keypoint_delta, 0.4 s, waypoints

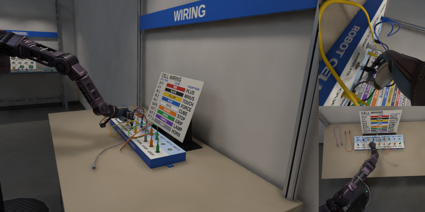R -127 400 1196, 88 47 -4, 5 0 100, 2, tips 14 28 90, 15 48 92, 6 38 52, -8 36 46, -18 36 43. Base. Camera 481, 1 25 97, 100 -3 0

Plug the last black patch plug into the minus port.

R500507500500499504499499495t502510496i501491495m500500500r500500500l500500500 B500500500
